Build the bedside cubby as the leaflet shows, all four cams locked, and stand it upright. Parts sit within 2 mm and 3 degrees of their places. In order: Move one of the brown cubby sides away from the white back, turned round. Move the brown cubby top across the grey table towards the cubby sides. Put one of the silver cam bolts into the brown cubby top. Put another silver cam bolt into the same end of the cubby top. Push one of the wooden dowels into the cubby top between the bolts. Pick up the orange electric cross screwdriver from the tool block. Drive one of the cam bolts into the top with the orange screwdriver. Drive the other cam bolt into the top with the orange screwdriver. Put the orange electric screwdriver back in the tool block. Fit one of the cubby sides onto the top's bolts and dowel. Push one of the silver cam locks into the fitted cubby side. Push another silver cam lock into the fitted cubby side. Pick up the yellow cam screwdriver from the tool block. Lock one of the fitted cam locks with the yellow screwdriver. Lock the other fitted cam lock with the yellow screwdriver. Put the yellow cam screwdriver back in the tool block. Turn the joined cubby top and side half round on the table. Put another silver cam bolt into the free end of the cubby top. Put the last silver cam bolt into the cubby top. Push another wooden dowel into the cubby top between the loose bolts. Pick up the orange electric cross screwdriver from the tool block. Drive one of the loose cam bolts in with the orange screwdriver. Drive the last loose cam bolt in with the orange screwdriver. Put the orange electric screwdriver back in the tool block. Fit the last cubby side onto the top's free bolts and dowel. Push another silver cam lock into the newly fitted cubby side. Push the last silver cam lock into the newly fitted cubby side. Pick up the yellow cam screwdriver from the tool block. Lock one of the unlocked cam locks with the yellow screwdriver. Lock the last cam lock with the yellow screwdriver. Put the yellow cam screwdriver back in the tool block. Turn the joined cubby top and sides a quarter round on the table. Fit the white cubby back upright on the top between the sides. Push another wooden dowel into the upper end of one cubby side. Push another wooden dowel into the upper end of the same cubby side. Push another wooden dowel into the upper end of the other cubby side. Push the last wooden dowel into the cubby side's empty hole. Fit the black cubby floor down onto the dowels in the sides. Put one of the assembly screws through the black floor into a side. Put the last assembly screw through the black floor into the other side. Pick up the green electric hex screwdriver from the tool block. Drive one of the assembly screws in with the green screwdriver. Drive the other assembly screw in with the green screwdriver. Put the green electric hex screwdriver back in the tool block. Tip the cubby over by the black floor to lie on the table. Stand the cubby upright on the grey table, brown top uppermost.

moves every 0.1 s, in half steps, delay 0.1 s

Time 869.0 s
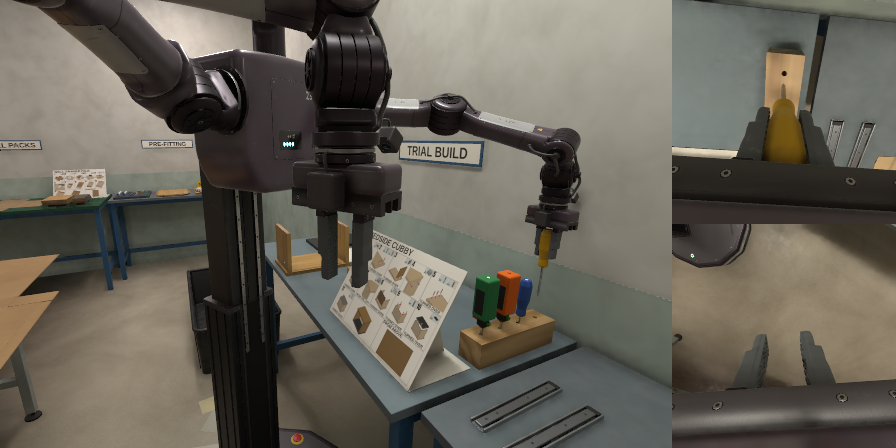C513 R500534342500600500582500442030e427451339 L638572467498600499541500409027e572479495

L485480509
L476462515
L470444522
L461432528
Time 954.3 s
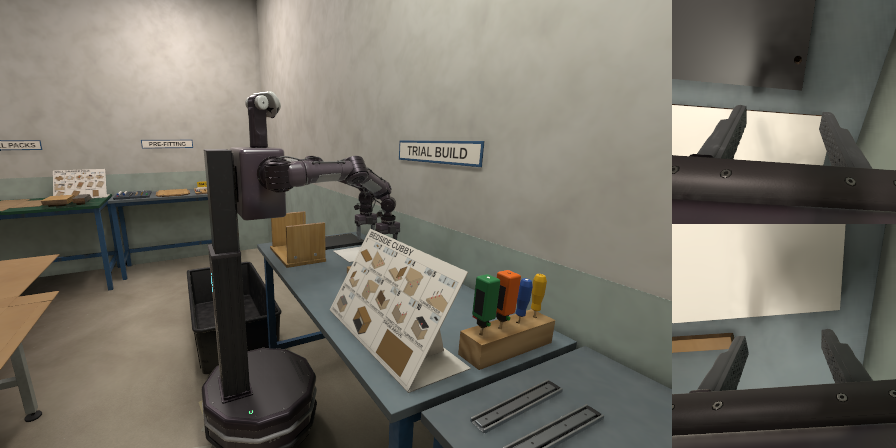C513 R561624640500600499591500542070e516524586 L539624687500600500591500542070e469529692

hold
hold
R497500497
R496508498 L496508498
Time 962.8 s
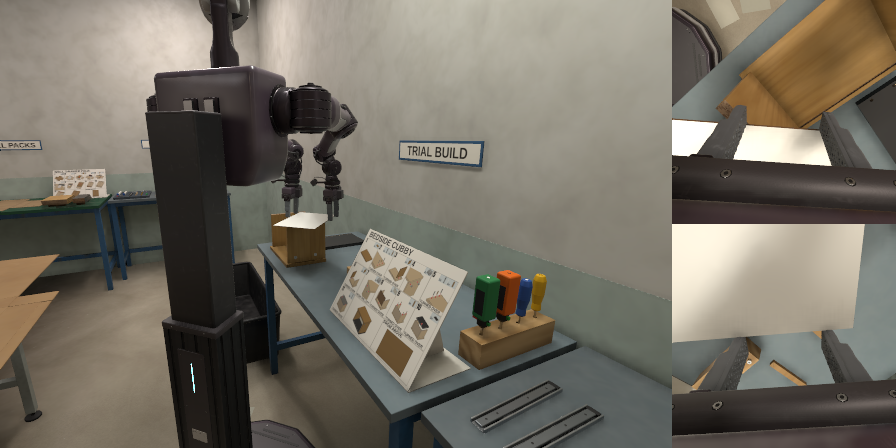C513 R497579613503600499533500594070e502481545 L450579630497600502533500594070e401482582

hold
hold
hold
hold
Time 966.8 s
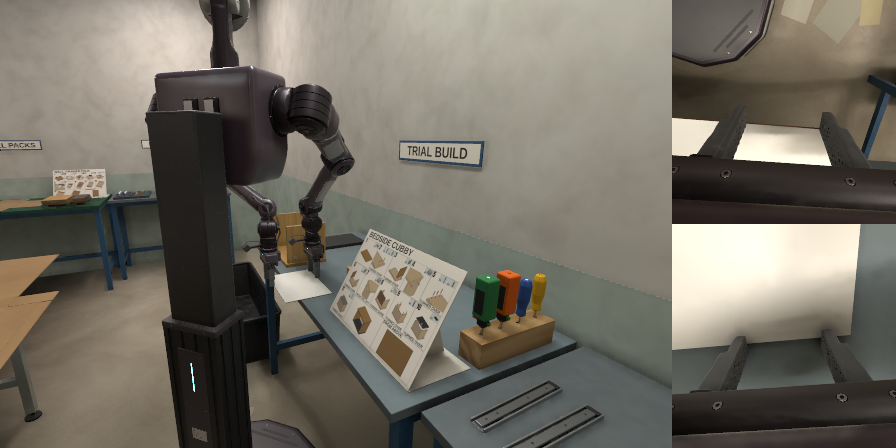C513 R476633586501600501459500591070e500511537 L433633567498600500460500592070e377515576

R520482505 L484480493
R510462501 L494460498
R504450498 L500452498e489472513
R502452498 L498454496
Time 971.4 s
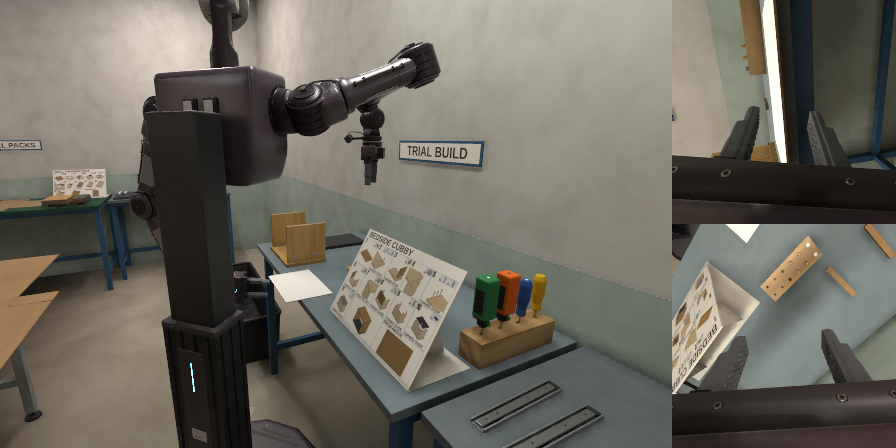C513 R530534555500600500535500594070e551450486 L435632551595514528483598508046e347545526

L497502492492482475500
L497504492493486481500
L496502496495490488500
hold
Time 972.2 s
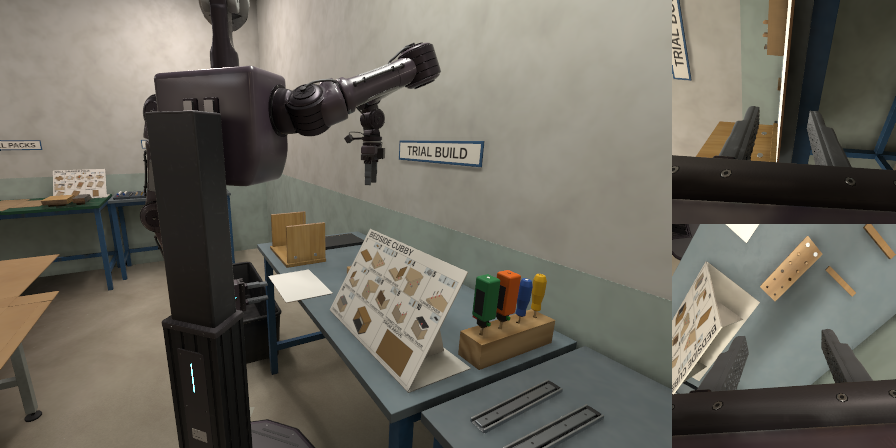C513 R530534555500600500535500594070e551450486 L434633550591500541500600500046e363552510

hold
L498498502
R496496500
hold
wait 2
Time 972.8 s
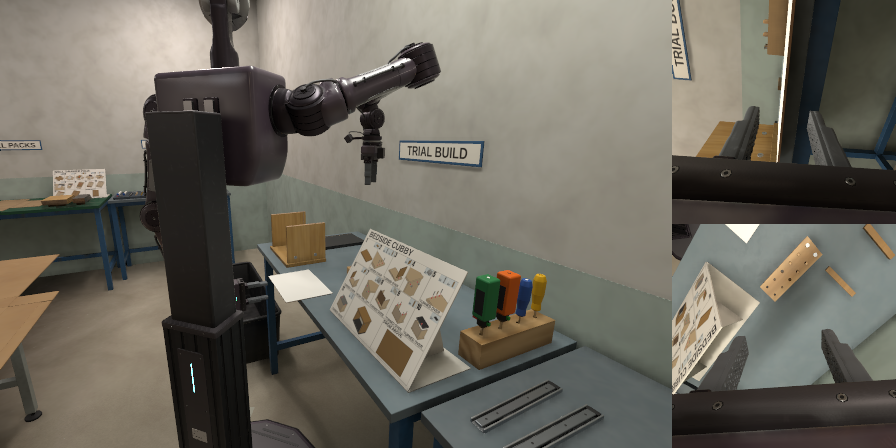C513 R530534555500600500535500594070e551450486 L434633550591500541500600500046e363552511

L508500503
L519500507
L535500515e533504511
L543500517
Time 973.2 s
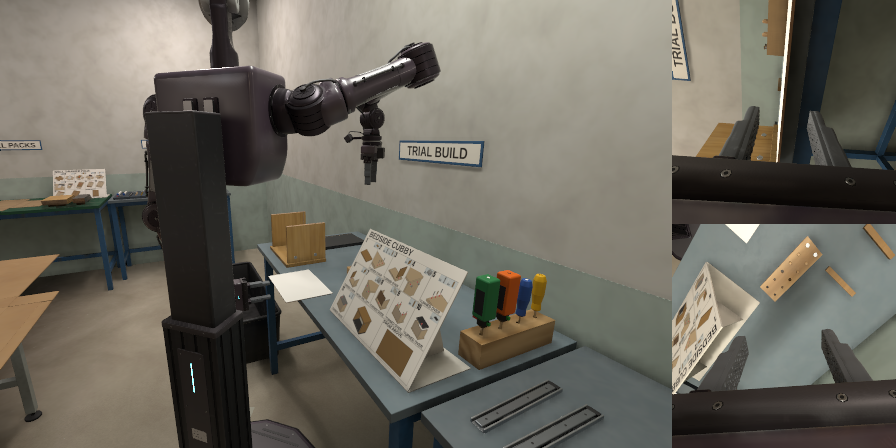C513 R530534555500600500535500594070e551450486 L437633551591500541500600500046e364552511

L545498519
L543500517
L545498519
L539498517
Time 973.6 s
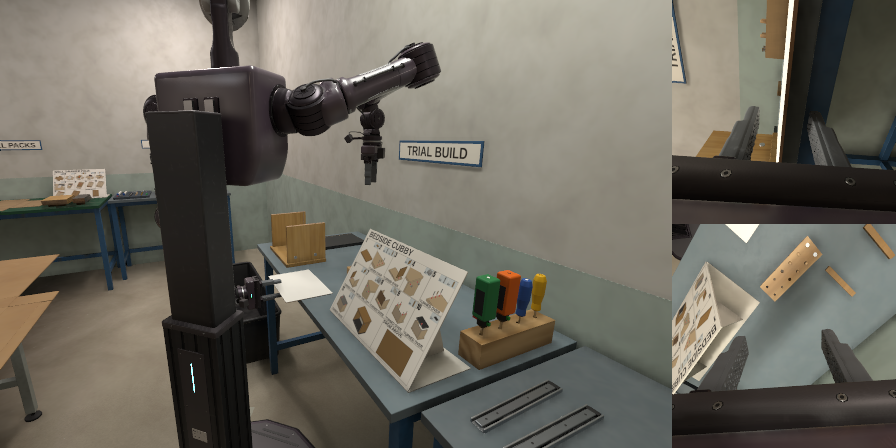C513 R530534555500600500535500594070e551450486 L448633556591500541500600500046e372553514

L523498510
L506500502
hold
R496498498 L498498500502500500460
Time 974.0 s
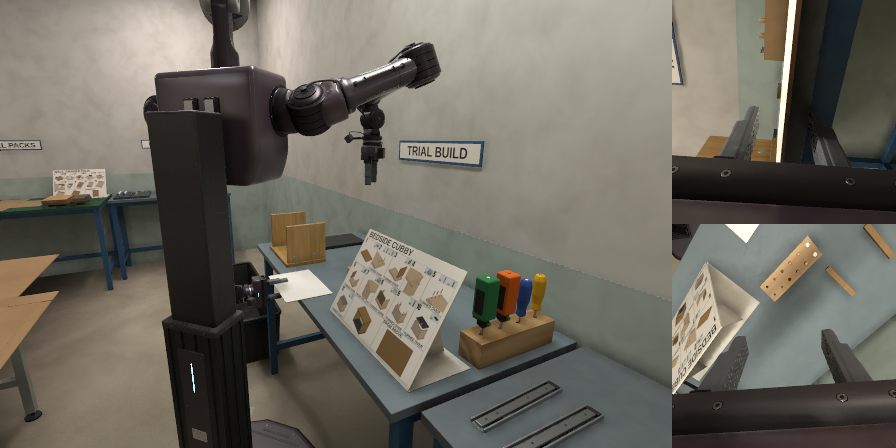C513 R530534555500600500535500594070e551450486 L452633558591500541500600500046e376553516

L498498500502500500460
L498498498500500498460
hold
L498500500500500500460
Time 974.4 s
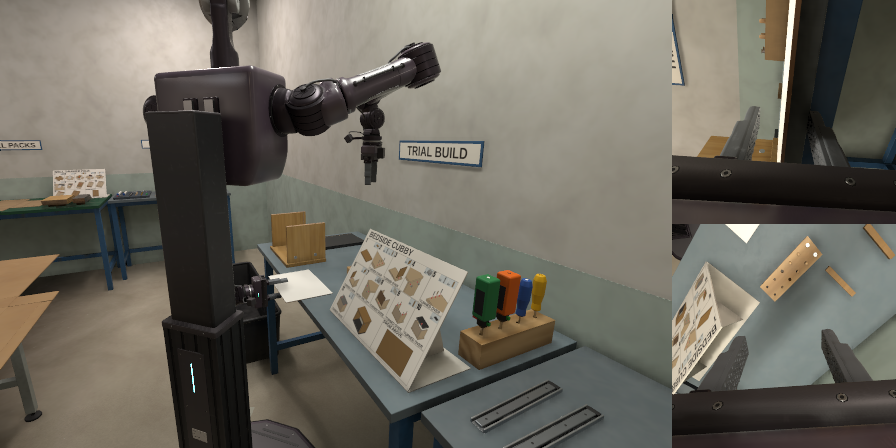C513 R530534555500600500535500594070e551450486 L452633558591500541500600500037e377553515

L496500500500500500470
hold
hold
hold
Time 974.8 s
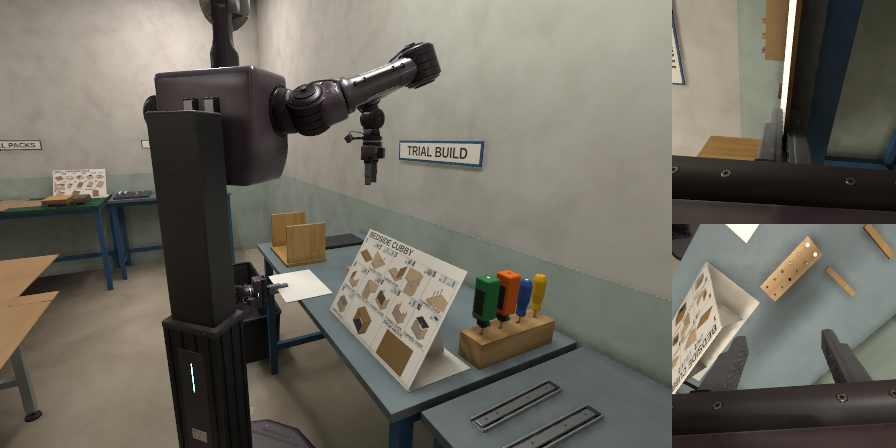C513 R530534555500600500535500594070e551450486 L452633558591500541500600500003e377553515

hold
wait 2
L498490500
L498478500
L498470500
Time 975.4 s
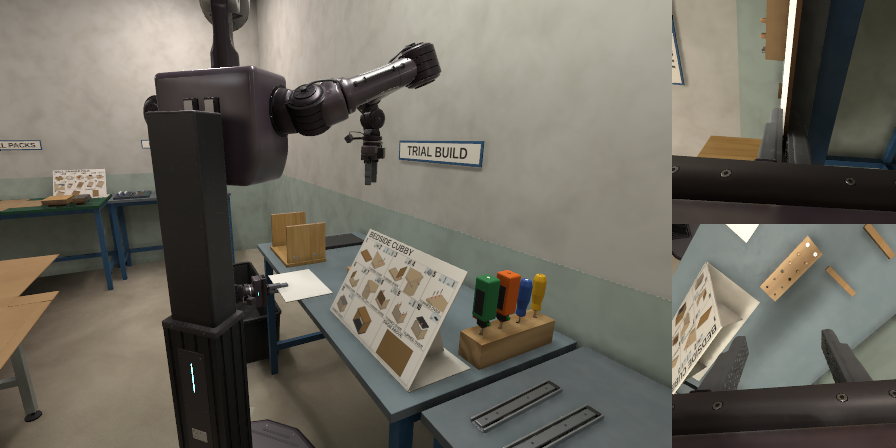C513 R530534555500600500535500594070e551450486 L452632558591500541500600500002e375553516

L496472498
L498482496e485498511
hold
L500496500
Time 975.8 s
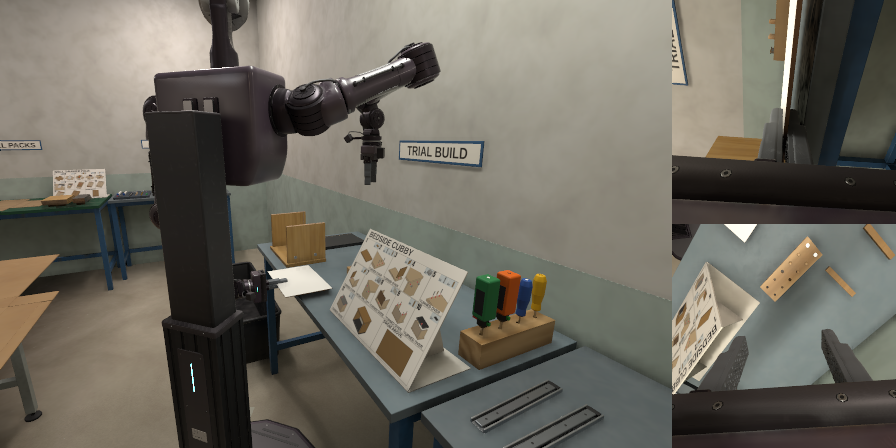C513 R530534555500600500535500594070e551450486 L452628558591500540500600500002e367552518

hold
L498494500
L498468500
L498442500
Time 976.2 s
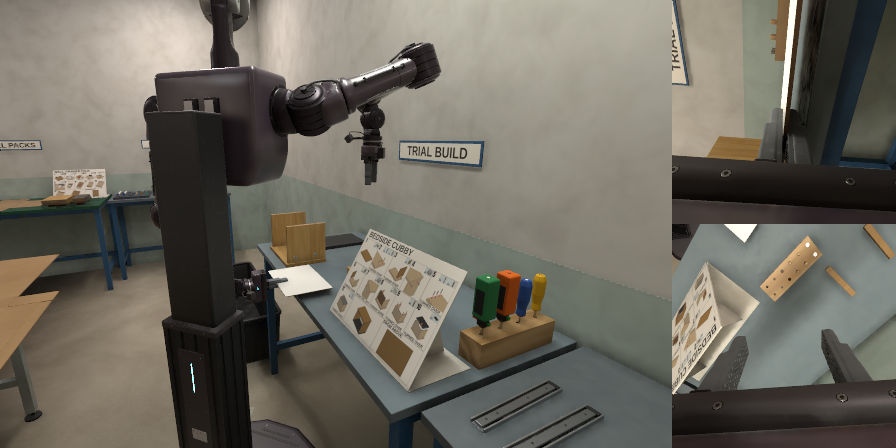C513 R530534555500600500535500594070e551450486 L453627558591500541500600500002e366552518

L496432498
L496436498
L498458498
hold
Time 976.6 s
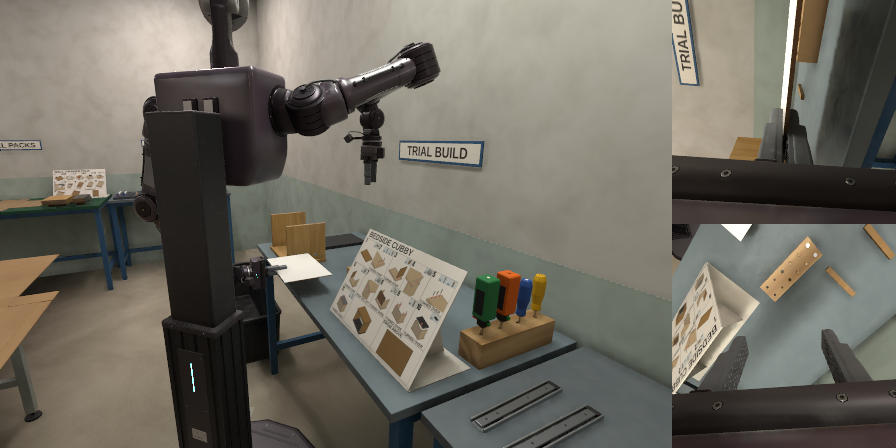C513 R530534555500600500535500594070e551450486 L452613558591500541500600500002e351547526

L500496496
hold
B500500499
B500503494
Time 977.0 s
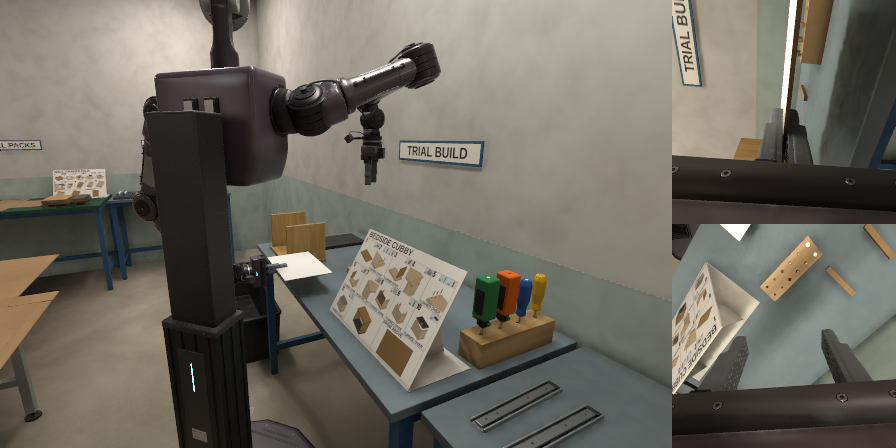C513 R530534555500600500535500594070e551450486 L452613558591500541500600500002e349546526

B499507484
B499513473
B499518462
B500523453
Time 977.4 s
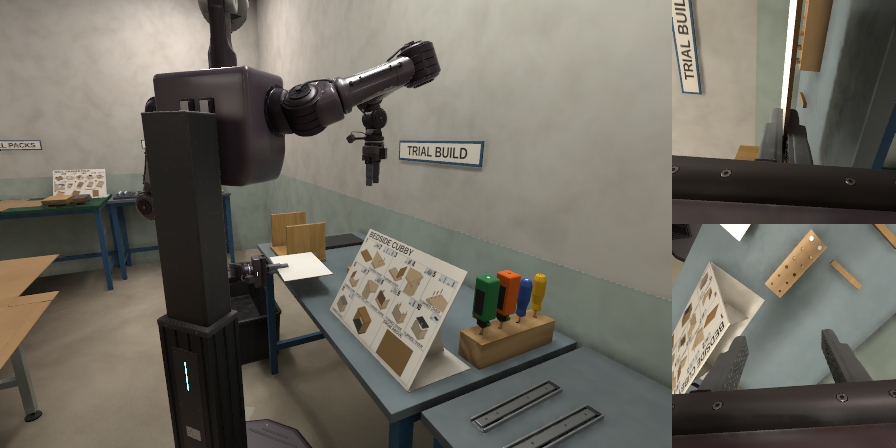C513 R531534548499600500542500591070e546450477 L454613557594500533500600500002e349546533

B500526444
B500530437
B499532430
B500534426
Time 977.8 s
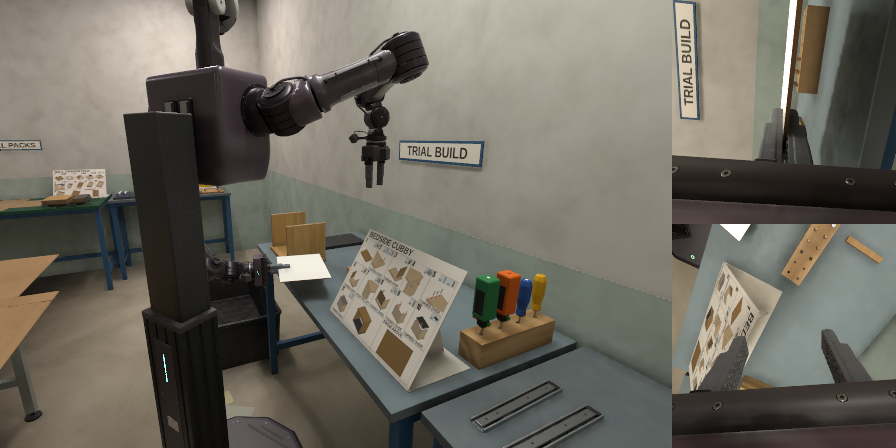C513 R531534534500600500556500583070e537450464 L456613555598500518500600500002e349546546

B500535424
B500536423
B500536424
B500535426
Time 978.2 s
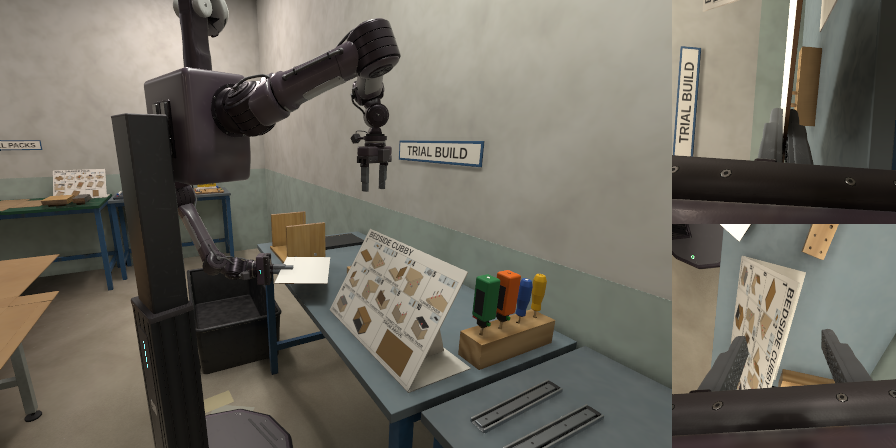C513 R527534513500600500574500567070e517450444 L459613551600500494500600500002e353546568

B500532430
B500529436
B500526444
B499523452
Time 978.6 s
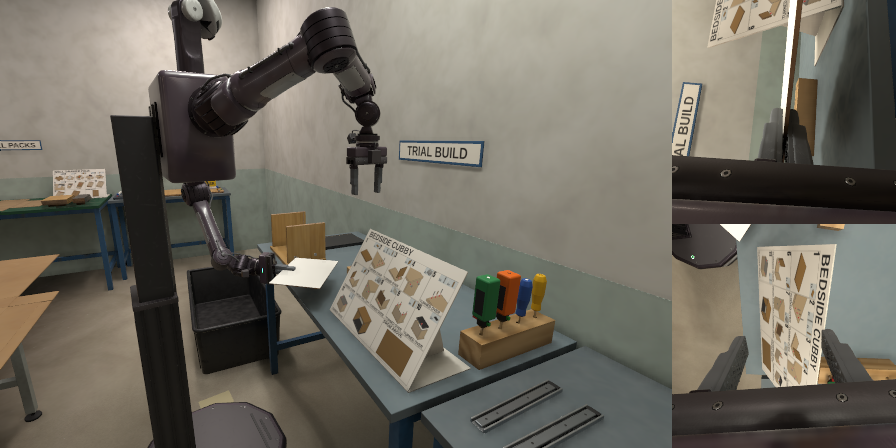C513 R520534496500600500586500550070e494450430 L461613547596500473500600500002e361546586

B499519461
B500513471
B500508482
B500503493
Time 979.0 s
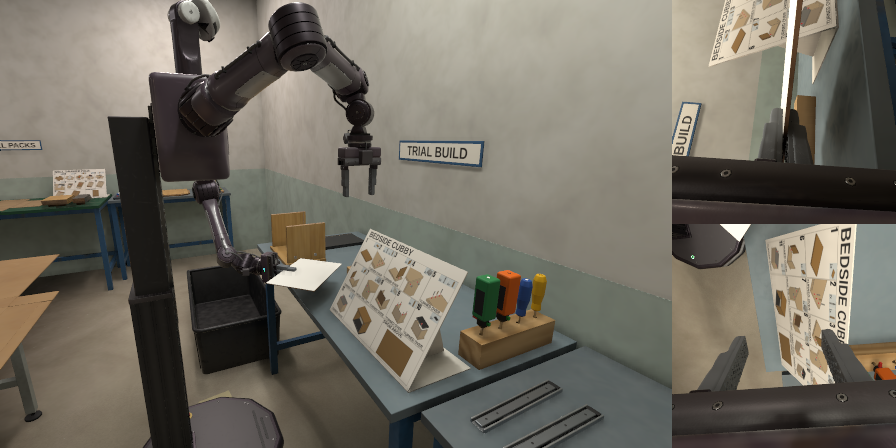C513 R514534488500600500591500541070e480450424 L462613545593500463500600500002e368546596

hold
hold
hold
hold
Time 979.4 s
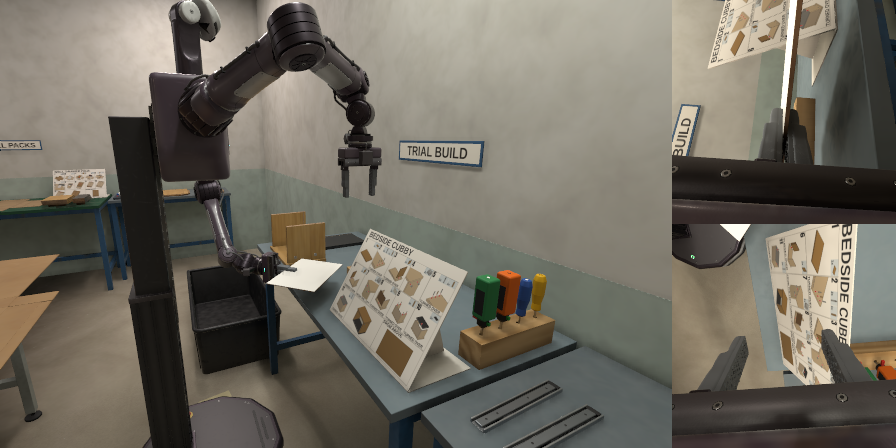C513 R515534487500600500592500540070e479450424 L463613545593500462500600500002e369546597

hold
hold
hold
hold
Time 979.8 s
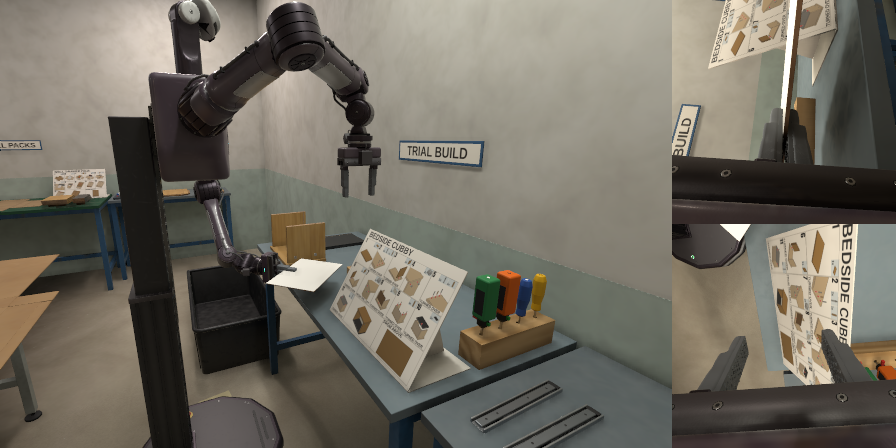C513 R514534487500600500592500540070e479450424 L462613545593500462500600500002e368546597

L506478500504504499500
L513452499510508499500
L521426500517510501500
L526408499521514500500
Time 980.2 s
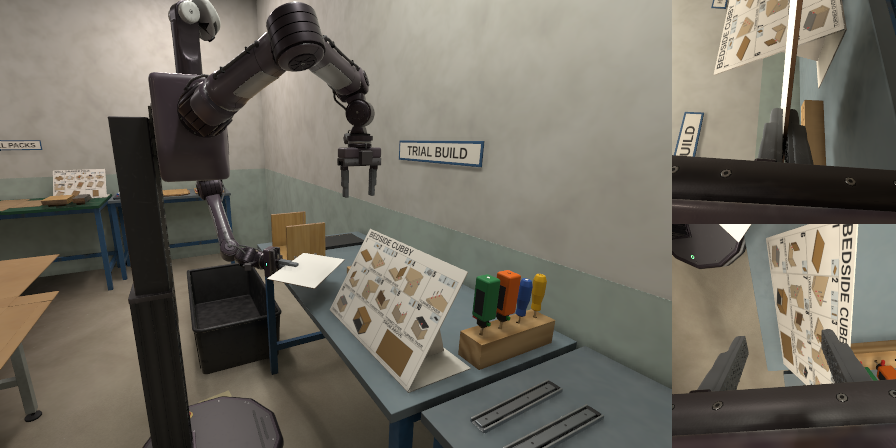C513 R514534487500600500592500540070e479450424 L465606544591503459500600506002e369543603

L528398499523516498500e522436585
L527398497523516498500
L527398497523516498500
L527396497523516498500
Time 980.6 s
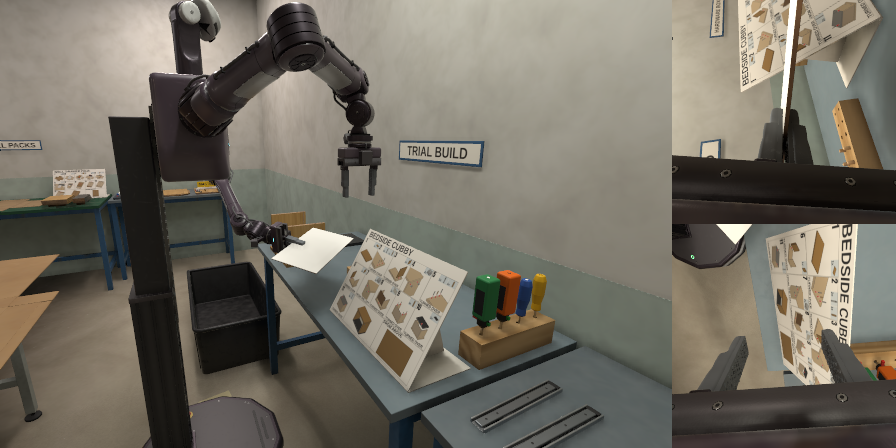C513 R514534487500600500592500540070e479450424 L471585544586512450501597524002e372530621

L529396496521516500500
L529398496521516500500e520438541
L528400499523516498500
L527400500523516498500
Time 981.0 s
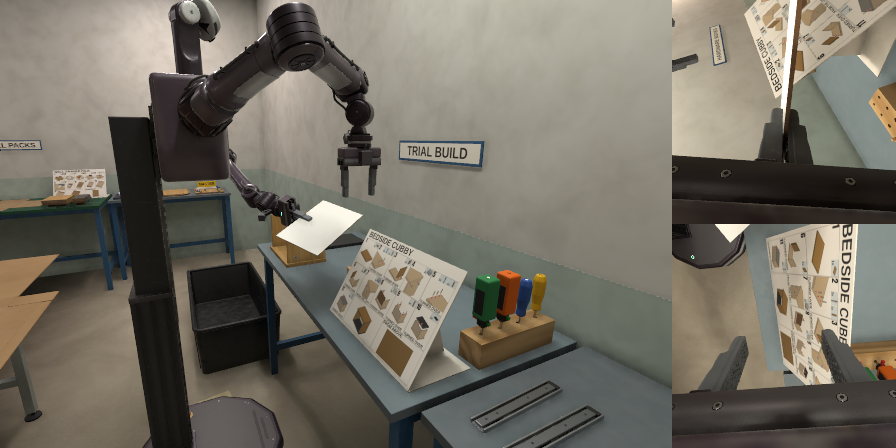C513 R514534487500600500592500540070e479450424 L478562544579522443504591541002e375516632

L527398500524516500500
L527400503524516500500
L520412514526518499500
L513428526527520500500
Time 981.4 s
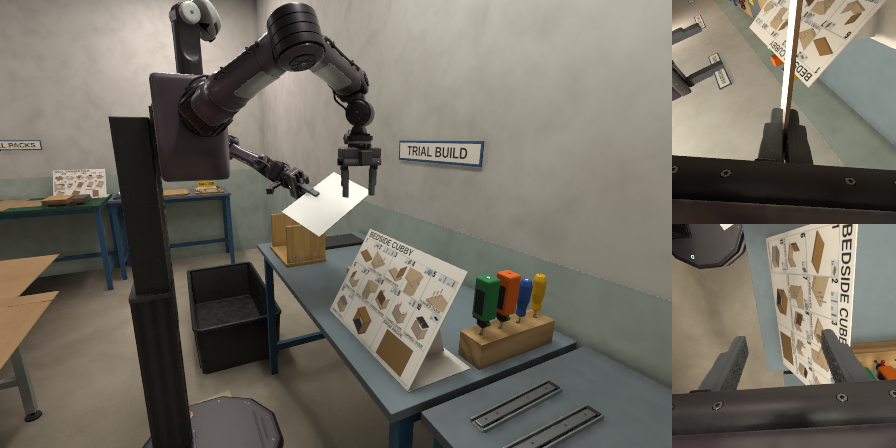C513 R514534487500600500592500540070e479450424 L484541545572533439510582556002e379504637

L502452544530520500500
L491474556531520502500
L482492564531520502500e487456509
L481500568530520500500
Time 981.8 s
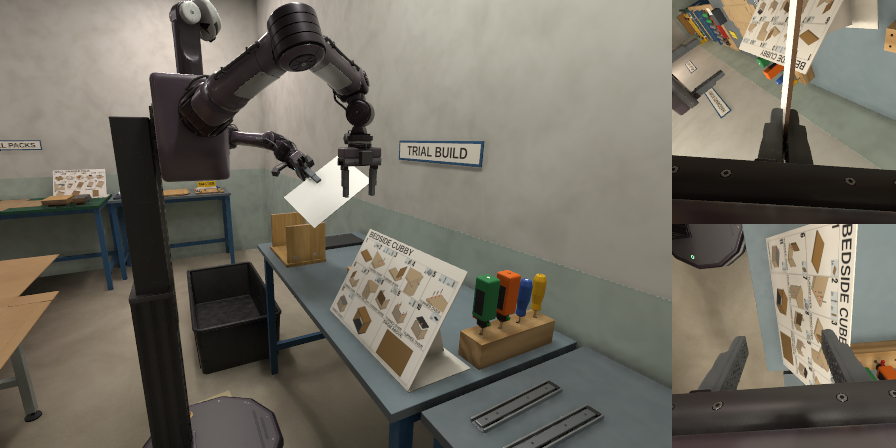C513 R514534487500600500592500540070e479450424 L484532555561549438520567572002e379493640

L479504570531520499500
L478506571531520499500
L479504570530520500500
L480504571531520502500
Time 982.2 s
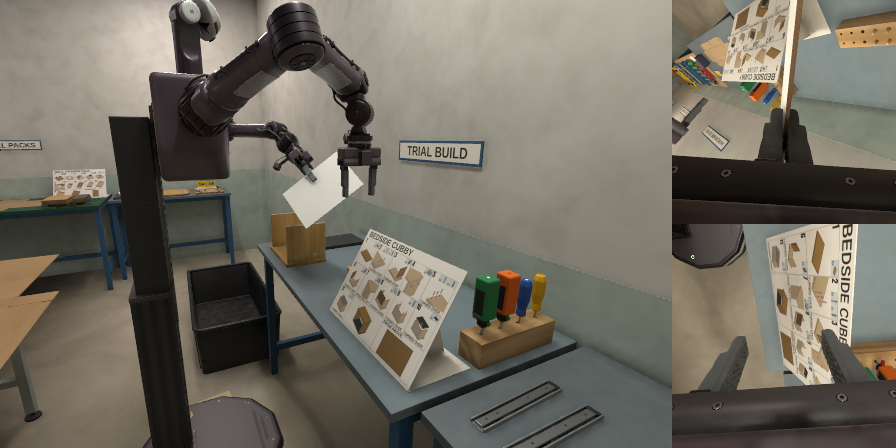C513 R514534487500600500592500540070e479450424 L480533571552563442532549581002e375486642

L480504571531520502500
L479504572530520500500
L479504572531520499500
L479502572533520500500
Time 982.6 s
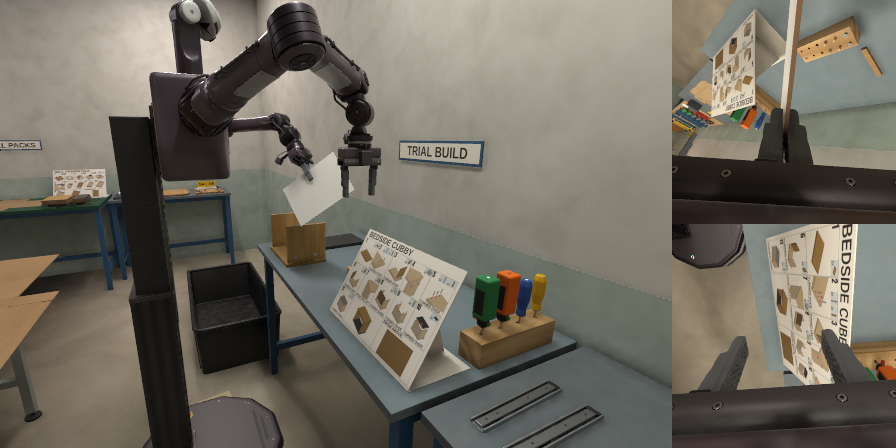C513 R514534487500600500592500540070e479450424 L476534587543576451544529585002e373482642

L480502571531520502500
L480502571530520500500
Re503500506 L482504573531518499500e506484500
L480504574533518500500
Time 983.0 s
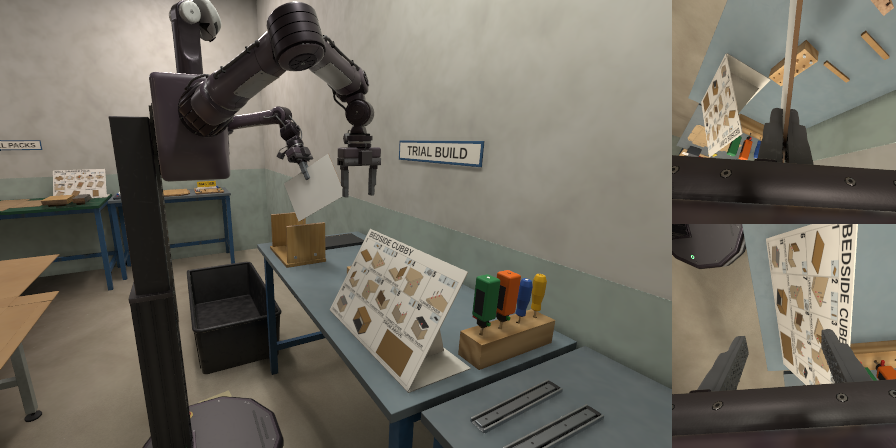C513 R514534487500600500592500540070e479450424 L472535604536586464557510581002e373480642

L480500574531520502500
L480500574531520502500
L480500574533520500500
L480500574533520500500
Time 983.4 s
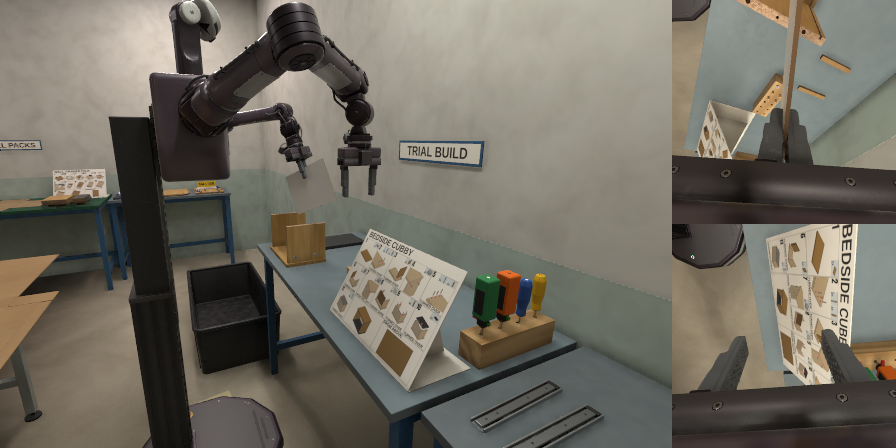C513 R514534487500600500592500540070e479450424 L468536621531593481569491572002e373477642

L482500573530520500500e496486498
L482500573530520500500e496486498
L480498574533520500500e492494500
L480502574533520500500e493498498
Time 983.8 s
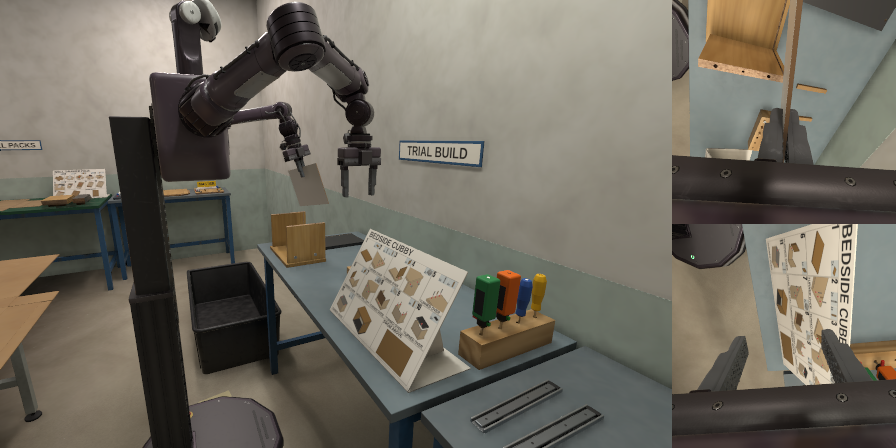C513 R514534487500600500592500540070e479450424 L464536637529596499579477556002e371475642

L483518571530518500500e489504499
L485538564527516500500e489510499
L489556539518510500500e492512500
L495564518510506499500e500510500
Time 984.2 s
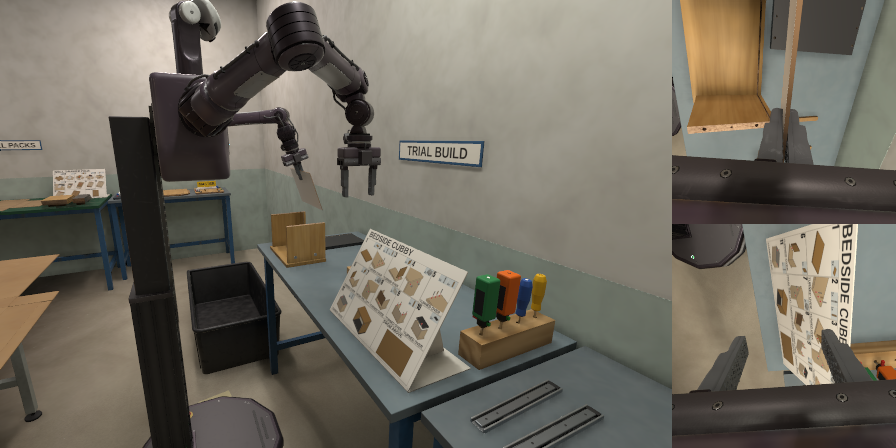C513 R514534487500600500592500540070e479450424 L461543652529594516586467539002e367476641

L497552503
L497530497
L497512497
L497502497
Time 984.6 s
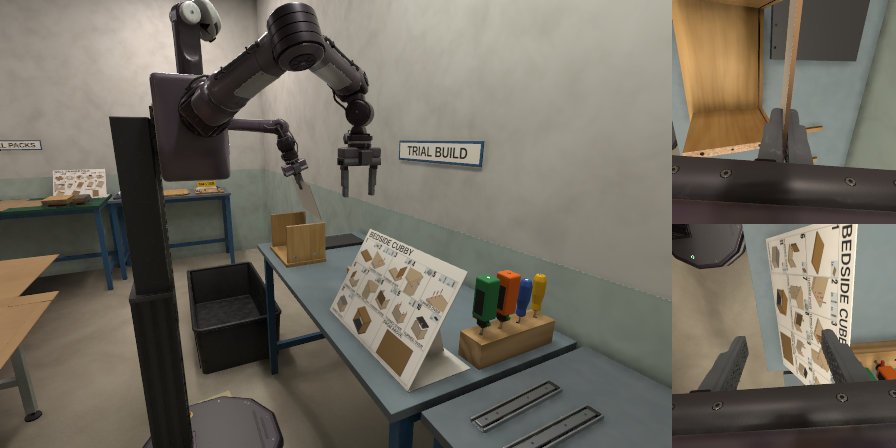C513 R514534487500600500592500540070e479450424 L461553654530594517587466536002e366478641

hold
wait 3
L499496496
hold
L499496496
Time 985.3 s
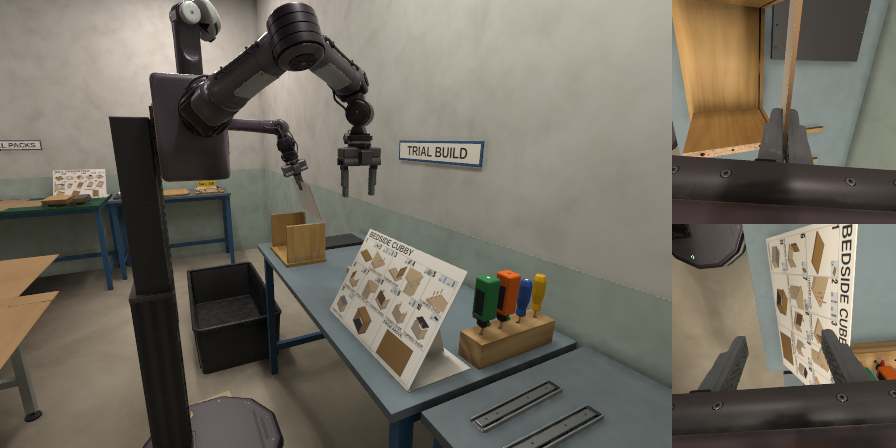C513 R514534487500600500592500540070e479450424 L461553654530594517587466537002e366478641

hold
hold
L500502497
L500506497
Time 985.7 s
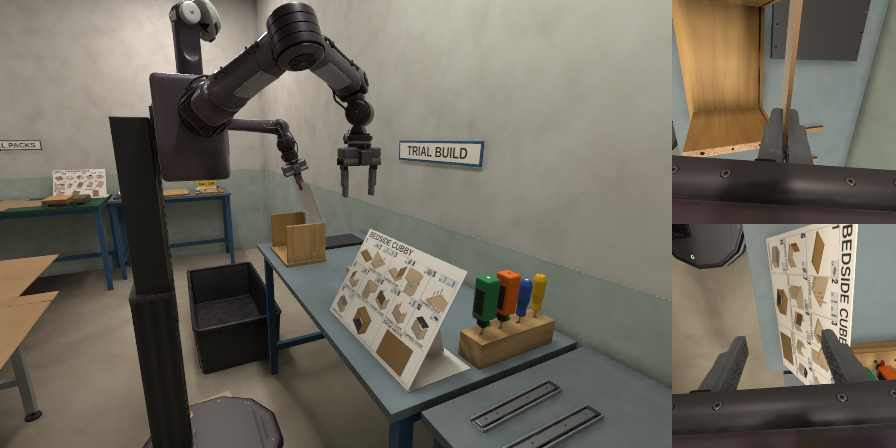C513 R514534487500600500592500540070e479450424 L461553654530594517587466537002e366478641

hold
hold
hold
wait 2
L499502499500498500500
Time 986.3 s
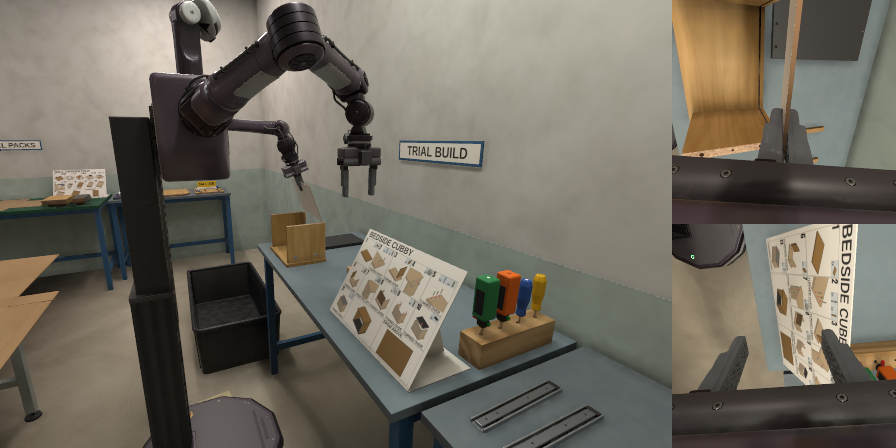C513 R514534487500600500592500540070e479450424 L461554654530594517587466537002e367478641

L499504499
L497504497
L496504496
L496502496500502500500
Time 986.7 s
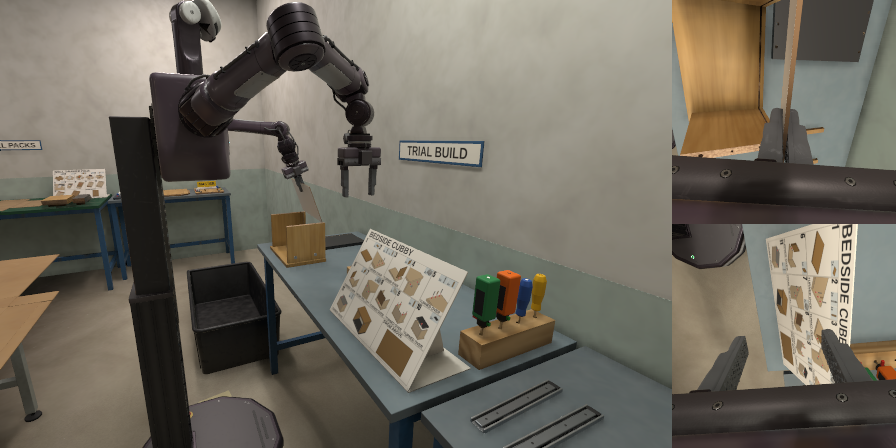C513 R514534487500600500592500540070e479450424 L461555653530594517586466537002e367478641

L497502494500502500500
hold
L499500496
hold
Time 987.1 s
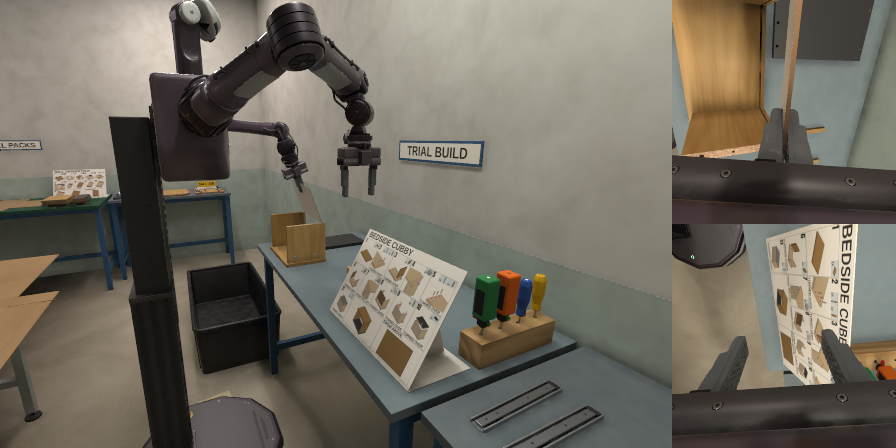C513 R514534487500600500592500540070e479450424 L461556653530594517586466537002e367478641

L499498496
hold
L499500499497502500500
L497502500495502497500
L496502501495500497500
L497502500494500500500
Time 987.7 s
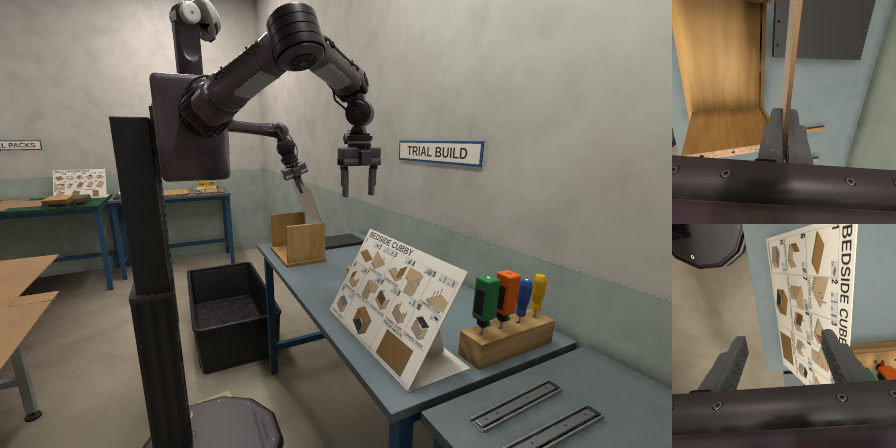C513 R514534488500600500592500540070e479450424 L460557654531594515586466538002e366479641

L501500501496500504500
L506496500494500508500
L513496502494500514500
L517496504492500518500
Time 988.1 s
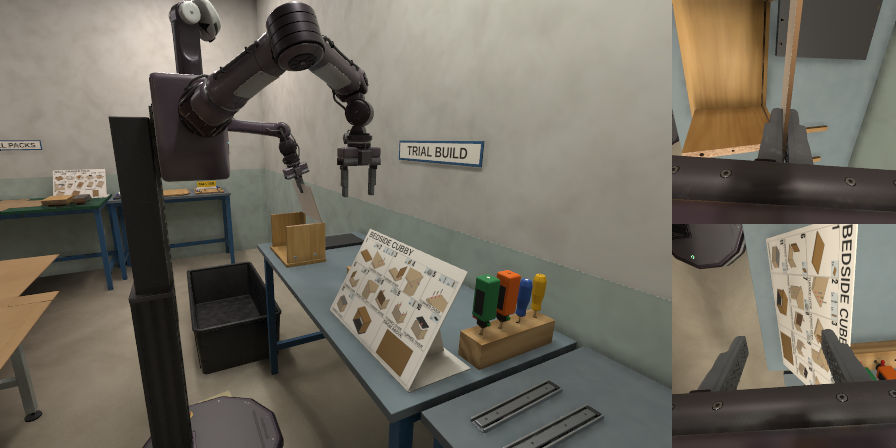C513 R514534487500600500592500540070e479450424 L462557655527596512587471539002e369478642

L518494505492500518500
L518496505492500518500
L518498505492500518500e577488493
L518500505492500518500e582482486
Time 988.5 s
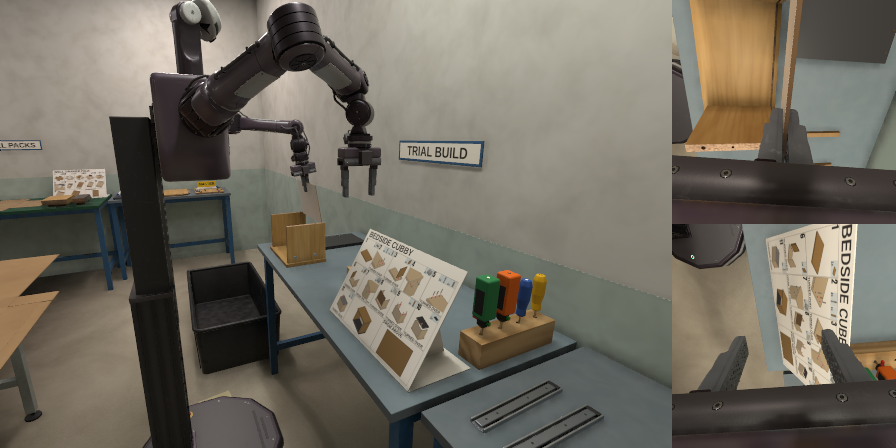C513 R514534488500600500592500540070e479450424 L466556657513599506590486540002e383477642

L518500505492500518500e585480481
L515500505493500517500e581482476
L510498502e553486482
Le525496491
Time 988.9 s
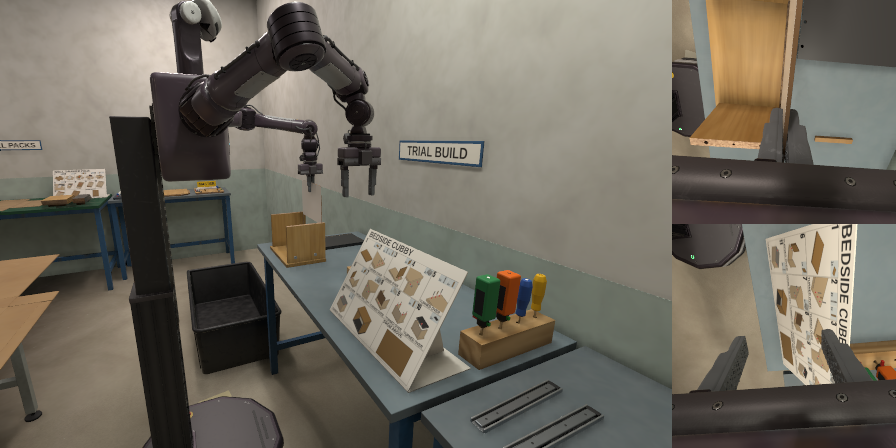C513 R515534487500600500592500540070e479450423 L471557659500600500591500541002e401473637

L497496497500500500500
L496496498
L496498498499500499500
hold
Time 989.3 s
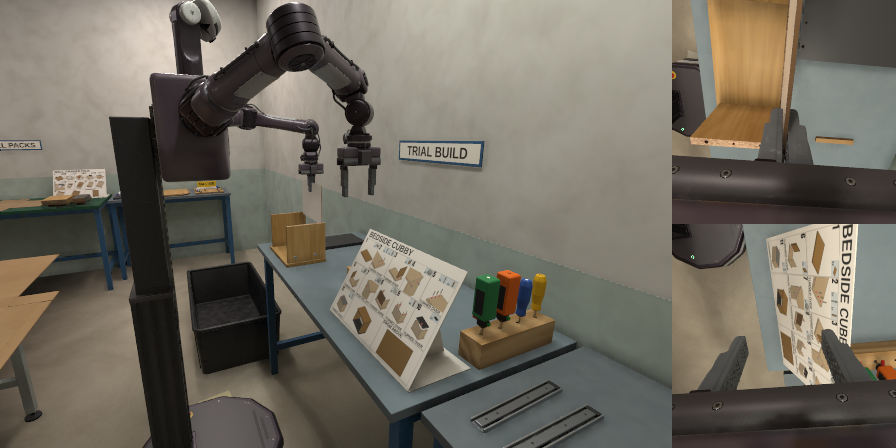C513 R514534487500600500592500540070e479450423 L471557659500600500591500541002e402472637

hold
L500512497
L500528497
L497542497
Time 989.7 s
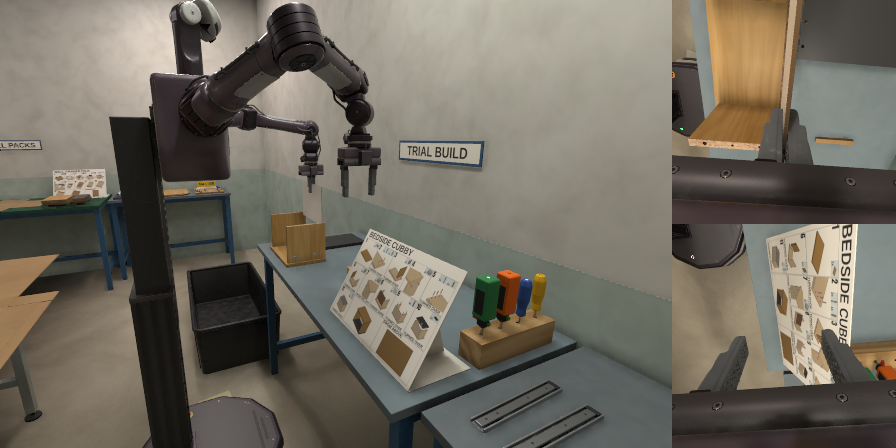C513 R514534487500600500592500540070e479450424 L471559659500600500591500541002e402473637

L497548497
L497550497e517518492
L499550499
L499550499
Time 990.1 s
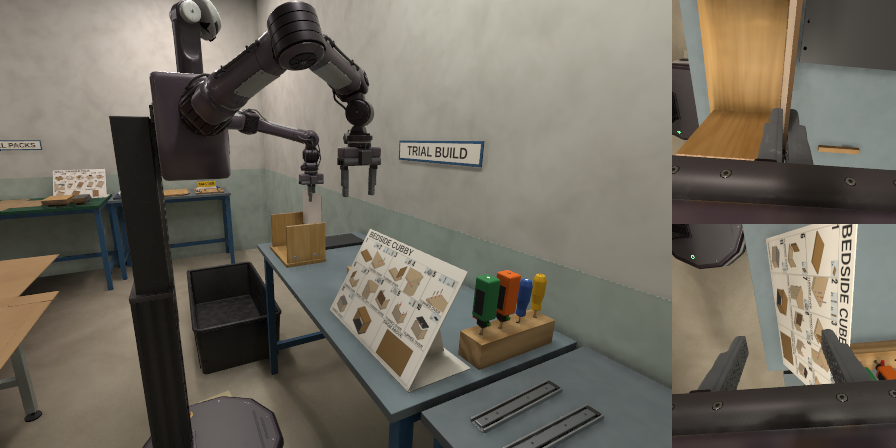C513 R514533487500600500592500540070e479450424 L471570659500600500591500541002e403477637

L497552497
L497548497
L497548497
L497550497
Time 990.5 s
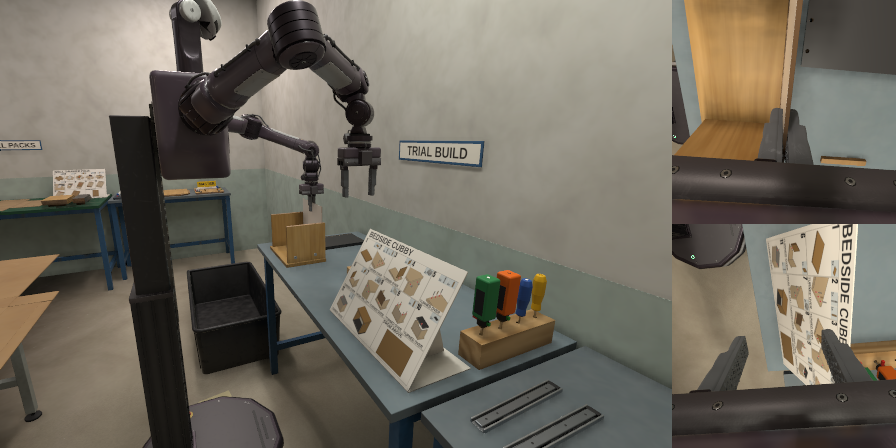C513 R514534487500600500592500540070e479449424 L471582659500600500591500541002e406482636

L497550497
L497546497
L497542497
L499530499
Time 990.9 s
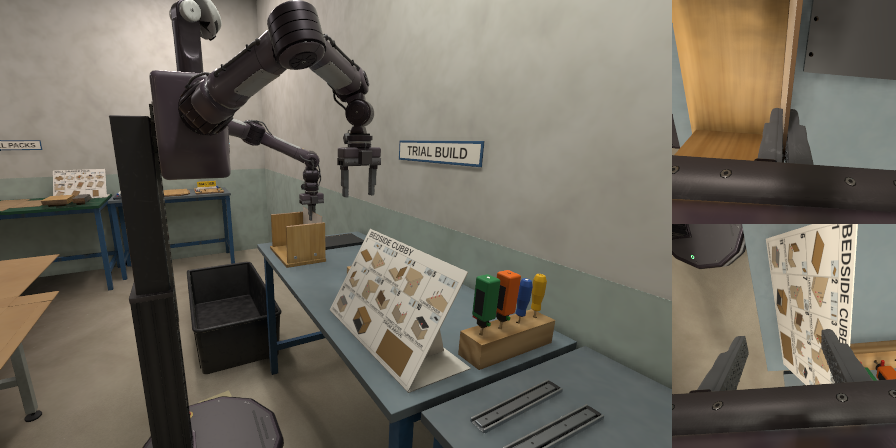C513 R514534487500600500592500540070e479449424 L471593659500600500591500541002e409488634

L497516497
L497510497
L497510497
L497506497
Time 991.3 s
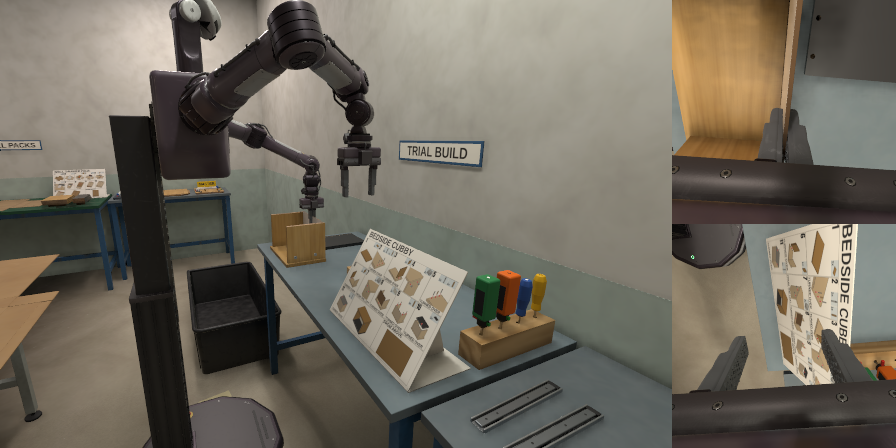C513 R514534487500600500592500540070e479449424 L471598659500600500591500541002e411491632

hold
hold
L499500499
L497498497500500500522
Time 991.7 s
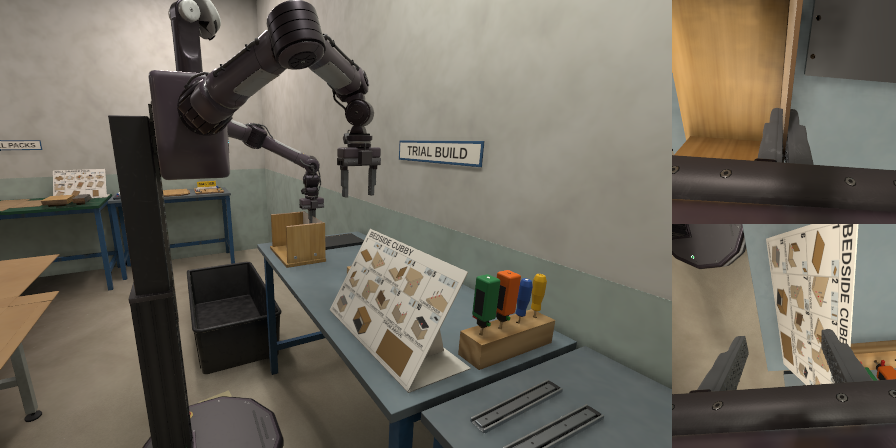C513 R514534487500600500592500540070e479449424 L471598659500600500591500541002e411492632

hold
hold
hold
L496496498
